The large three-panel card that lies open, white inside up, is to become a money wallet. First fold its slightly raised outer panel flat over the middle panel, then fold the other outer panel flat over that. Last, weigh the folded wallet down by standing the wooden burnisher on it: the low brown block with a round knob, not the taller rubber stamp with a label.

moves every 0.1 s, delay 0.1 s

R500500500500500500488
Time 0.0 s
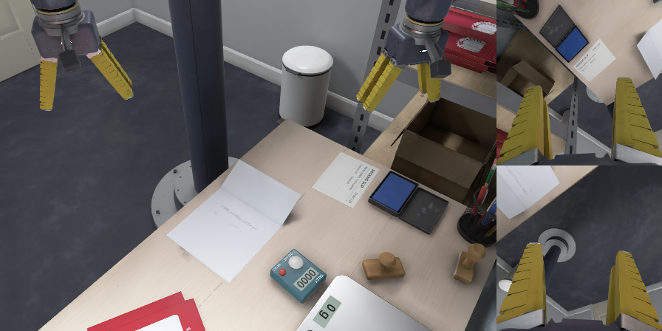C546 R425613401500600500403500475110e343564423 L572624414500600500403500475110e612572490

R512506503497497501500
R531515508493492503476
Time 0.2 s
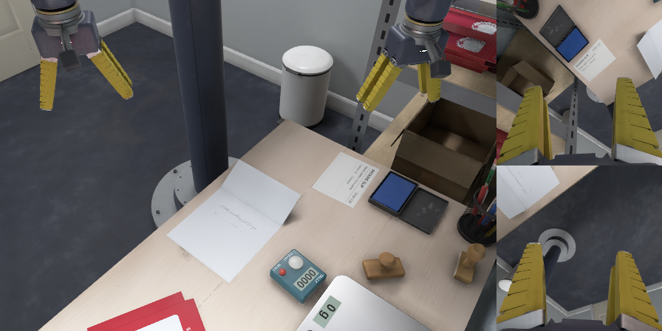C546 R426613401500600499403500475110e343564423 L572624414500600500403500475110e612572490

R544520511490489504500
R547521512489488504470e548521481
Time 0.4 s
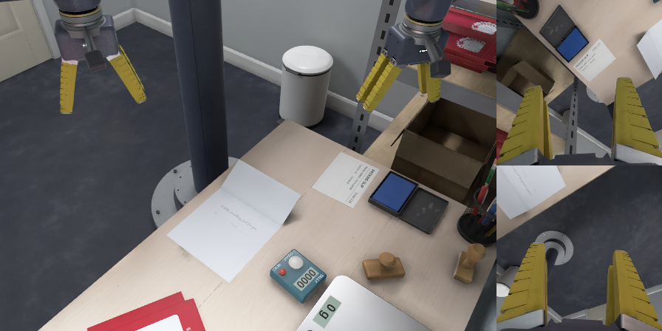C546 R434618403497600493405495468097e348566421 L572624414500600500403500475110e612572490

R547522512489489504500e550522484
R547522512489489504483e552521486
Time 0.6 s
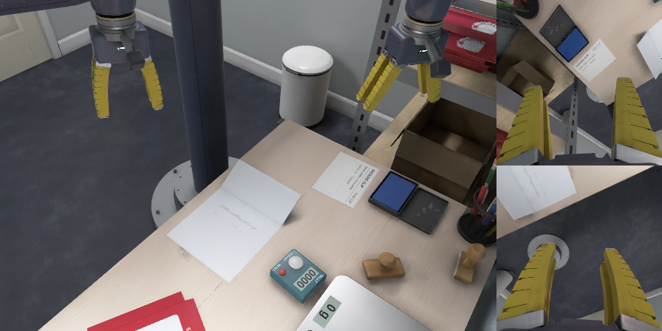C546 R444622406495599485409489460073e358570416 L572624414500600500403500475110e612572490

R547521512489488504500e553520489
R547521512489488504483e553520493
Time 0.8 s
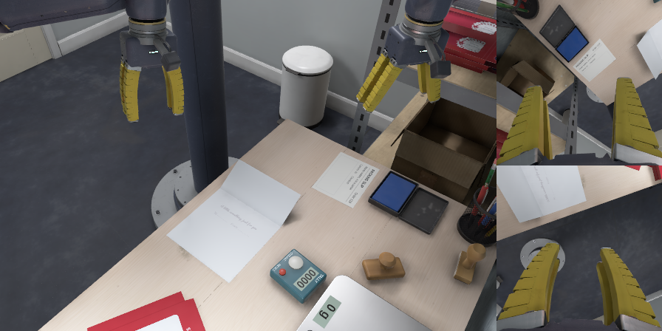C546 R454627408494597476413483454062e370575413 L572624414500600500403500475110e612572490

R546522512489488503500e553521496
R547522512489488503500e553522500
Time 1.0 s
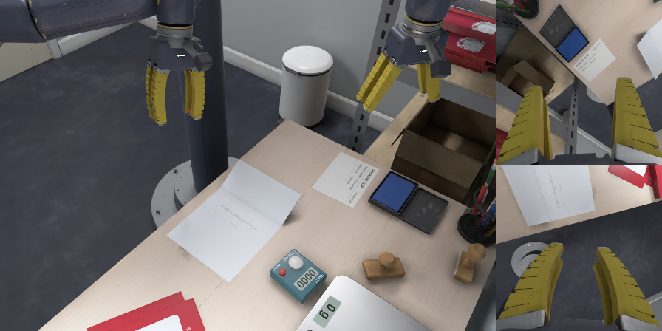C546 R465632411493594468418476448051e381579411 L572624414500600500403500475110e612572490

R546522512489488504500e552522504
R546522511489488504500e551523508
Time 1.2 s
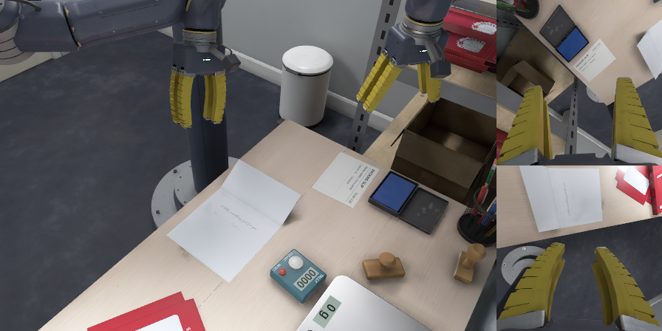C546 R475636413494591460424469443051e393583411 L572624414500600500403500475110e612572490

R546523510489488504500e548525512
R545525509488488504500
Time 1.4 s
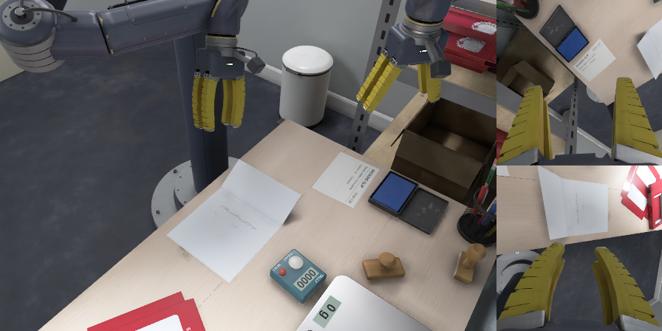C546 R485641415494588452430462439051e405588412 L572624414500600500403500475110e612572490

R541529504488487504500
R534533497488486504500
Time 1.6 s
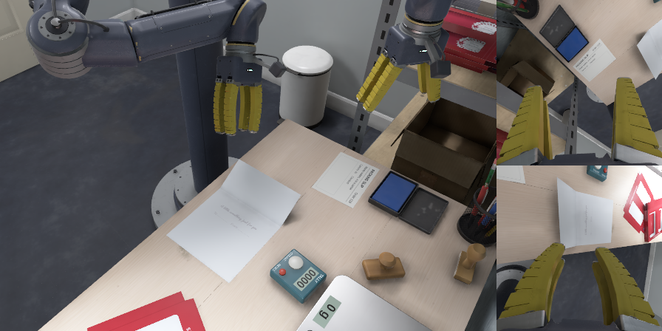C546 R495647417496583444437454437051e415593416 L572624414500600500403500475110e612572490

R521529493490489503500
R508519493494493501500
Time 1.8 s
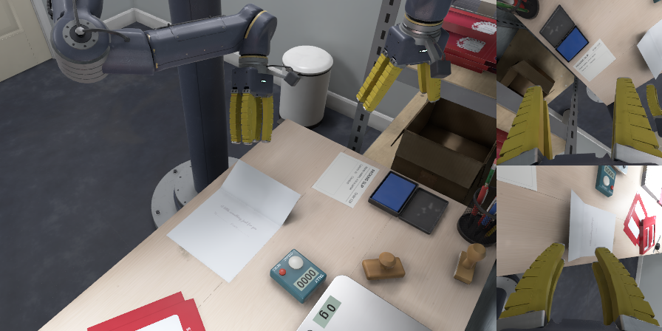C546 R501654416499578437445447436051e422599420 L572624414500600500403500475110e612572490

R501509494
hold
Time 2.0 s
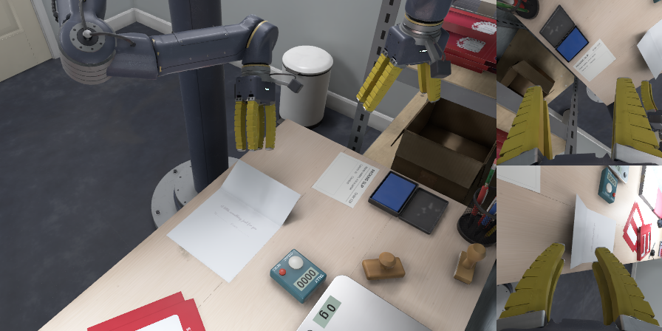C546 R502657415501575434448444436051e423601421 L572624414500600500403500475110e612572490

R499500499500500500500
hold
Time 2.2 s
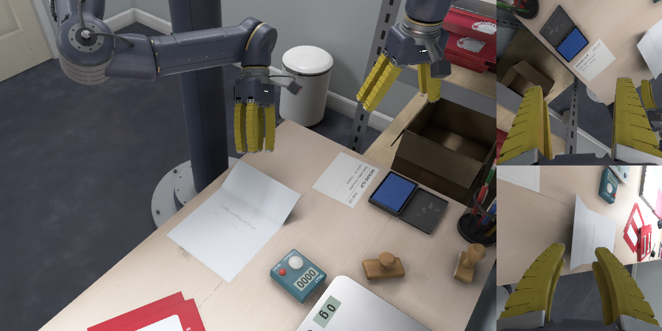C546 R502657414501575434448444435051e422601421 L572624414500600500403500475110e612572490

hold
R496510495
R490525487
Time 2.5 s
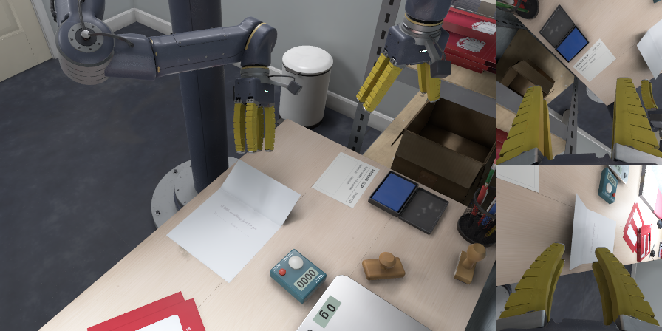C546 R502657414501575434448444436051e422601421 L572624414500600500403500475110e612572490

R488530484e488502499
R490524488e491500498
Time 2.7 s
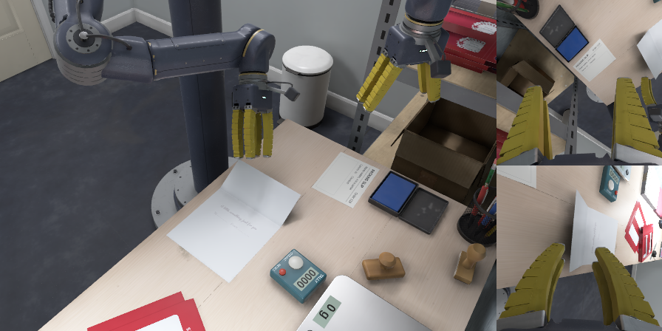C546 R500662412501575434448444436051e420602421 L572624414500600500403500475110e612572490

R494513493
R497505497
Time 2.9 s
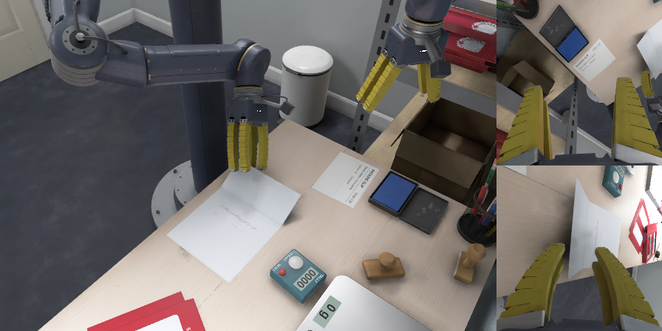C546 R498668409501575434448444436051e418602421 L572624414500600500403500475110e612572490

R500501500
R501500501500500500460
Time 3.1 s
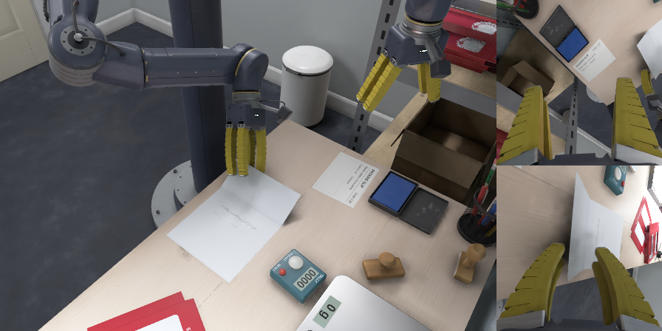C546 R497669408501575434448444436051e418602421 L572624414500600500403500475110e612572490

R500500500500500500460
R500500500500500500460
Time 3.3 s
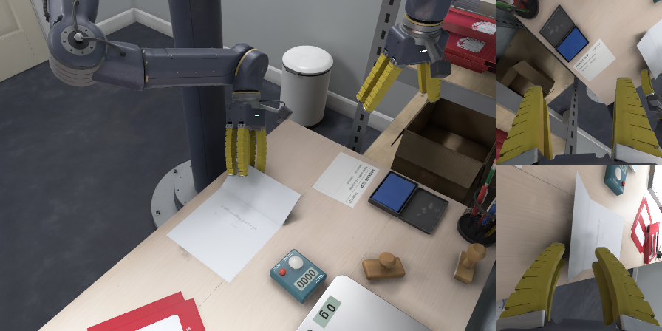C546 R498669408501575434448444436051e418602421 L572624414500600500403500475110e612572490

hold
hold
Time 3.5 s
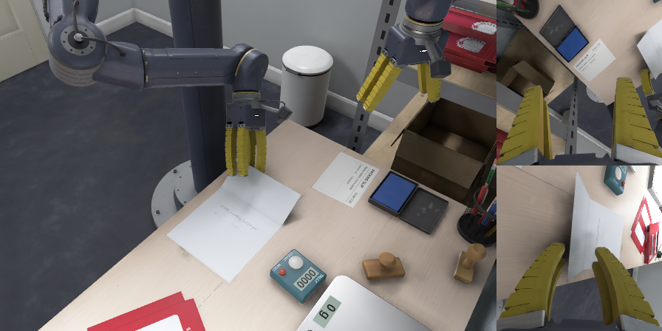C546 R497669408501575434448444436051e418602421 L572624414500600500403500475110e612572490

R500500500500500500460
R500500500500500500467
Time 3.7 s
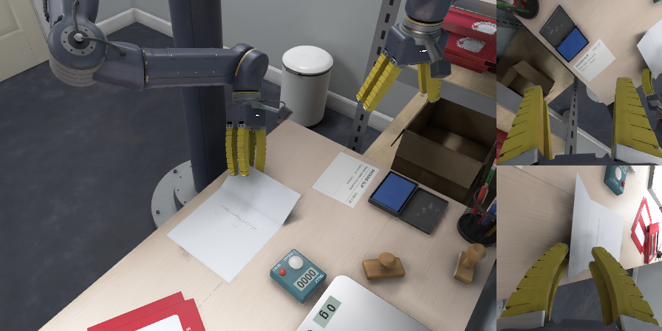C546 R497669408501575434448444436033e418602421 L572624414500600500403500475110e612572490

hold
hold
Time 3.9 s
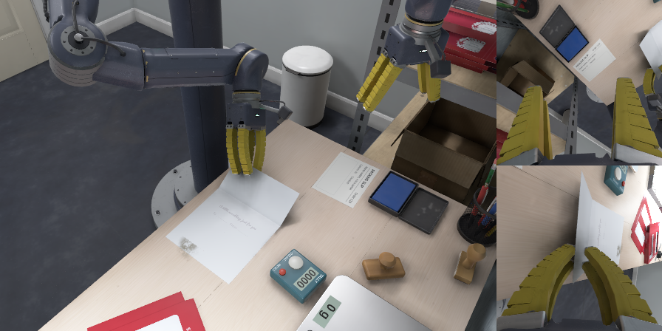C546 R498669408501575434448444436006e418602421 L572624414500600500403500475110e612572490

hold
hold
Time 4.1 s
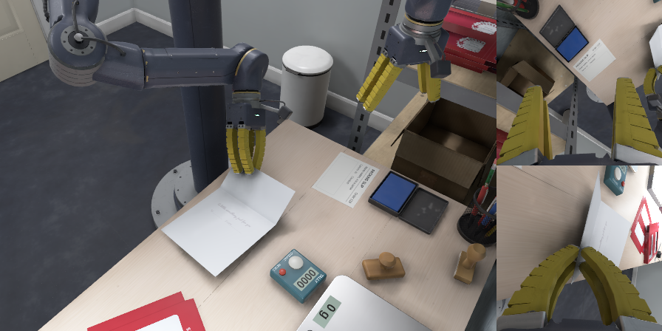C546 R497669408501575434448444436000e418602421 L572624414500600500403500475110e612572490

R496495496505500496500
R490485488511500491500
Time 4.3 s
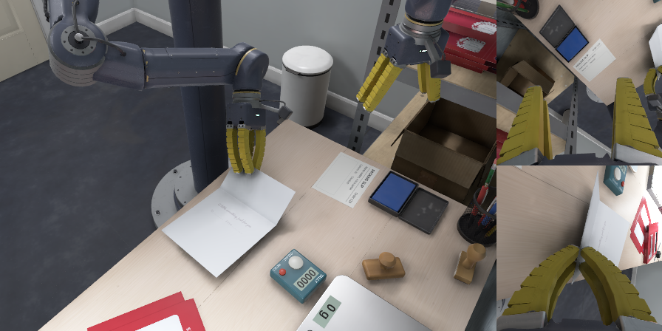C546 R497669408501575434448444436000e418602421 L572624414500600500403500475110e612572490

R488483485514500488500
R491488488515500488500
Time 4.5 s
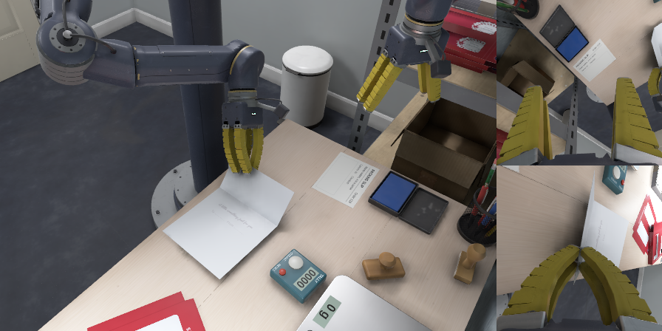C546 R496666406505579439445452432000e412598418 L572624414500600500403500475110e612572490

R493494491515500488500
R493497491515500488500
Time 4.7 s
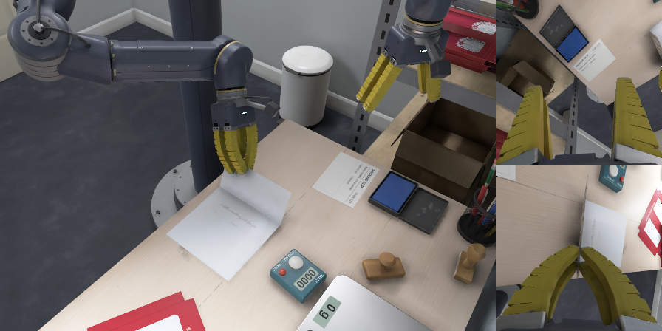C546 R493664403512585448441464427000e404595416 L572624414500600500403500475110e612572490

R493498491515499488500
R493498491514499488500
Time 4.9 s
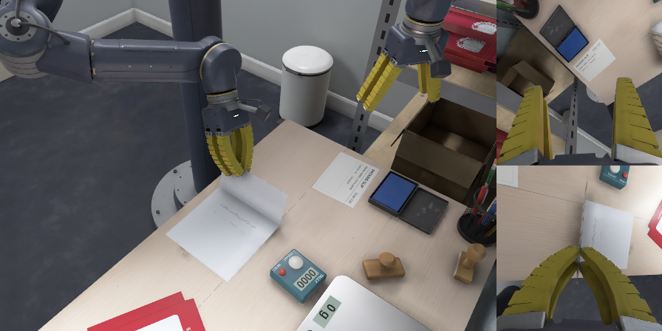C546 R492663402520589458438478424000e397593415 L572624414500600500403500475110e612572490

R495499493511500490500
R497499496507500494510
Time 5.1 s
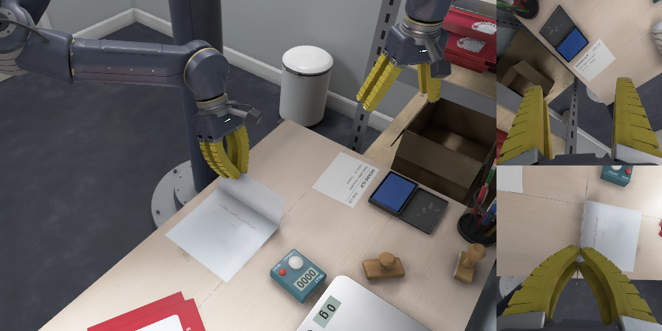C546 R491662400528590468438491422000e390591415 L572624414500600500403500475110e612572490

R499500499503500497509
hold
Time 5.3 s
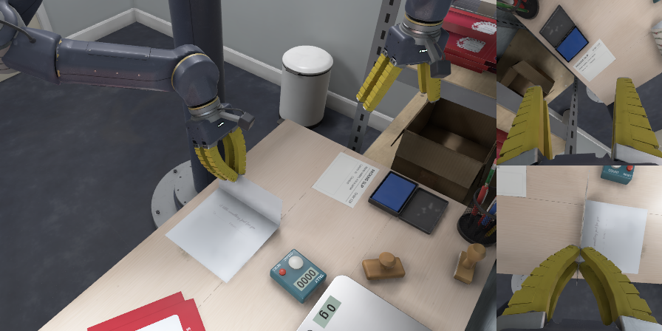C546 R490662399532591473437499422000e386591415 L572624414500600500403500475110e612572490

hold
hold
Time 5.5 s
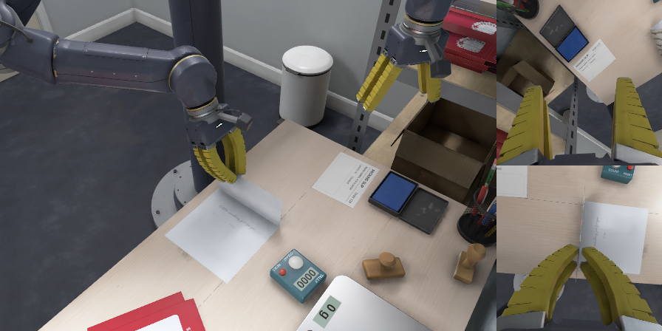C546 R490662399533590473437500422013e386591416 L572624414500600500403500475110e612572490

R500514500e503504502
R500535500
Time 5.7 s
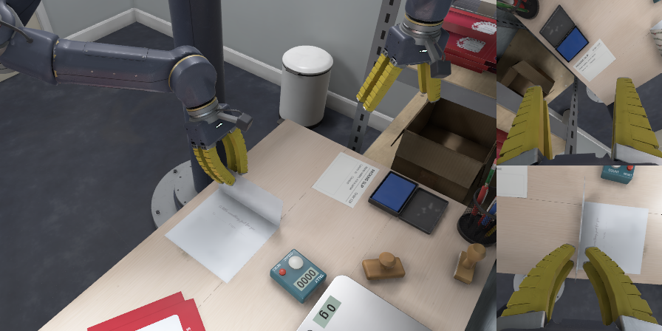C546 R490662399533590473437500422016e386591416 L572624414500600500403500475110e612572490

R500537500
R499521500
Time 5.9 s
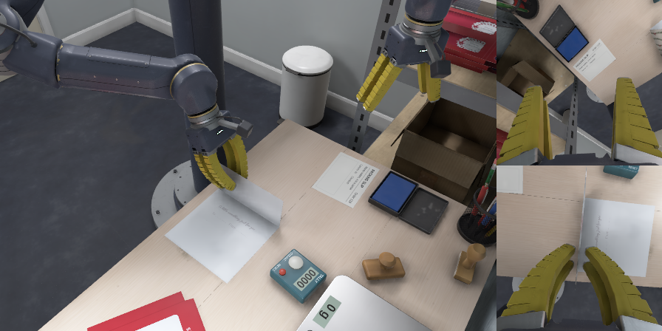C546 R490669399533591474437500422016e387594417 L572624414500600500403500475110e612572490

R499507499
R500502500
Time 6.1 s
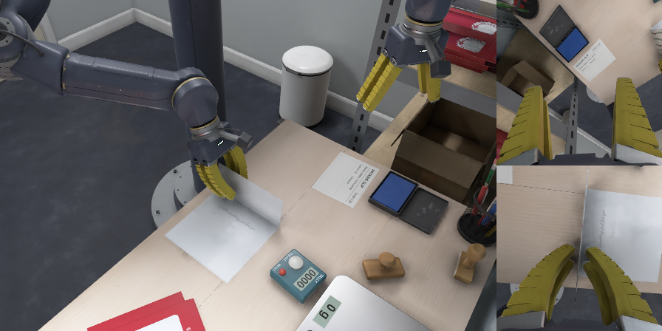C546 R490674399533591473437500422016e387597419 L572624414500600500403500475110e612572490

hold
R500500501500500500484
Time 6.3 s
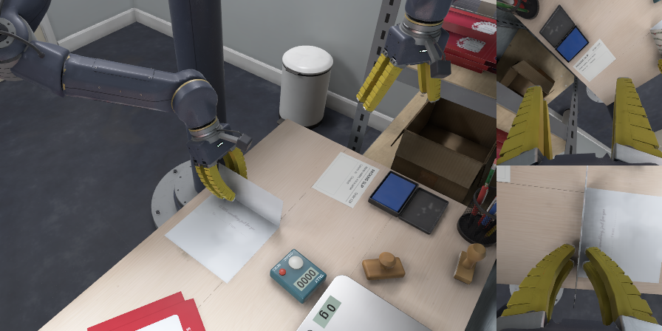C546 R490675398533590473437500422016e387597419 L572624414500600500403500475110e612572490

R500500500
hold
hold
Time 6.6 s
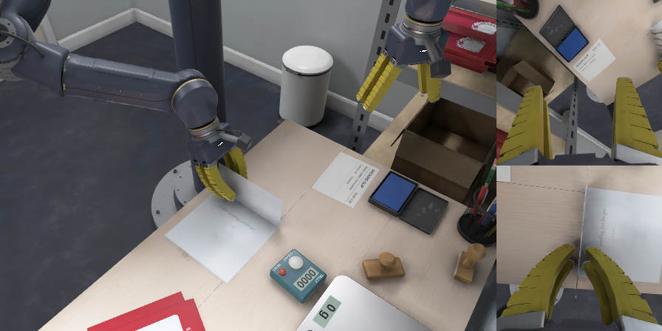C546 R490675399533590473437500422016e387597419 L572624414500600500403500475110e612572490

hold
hold
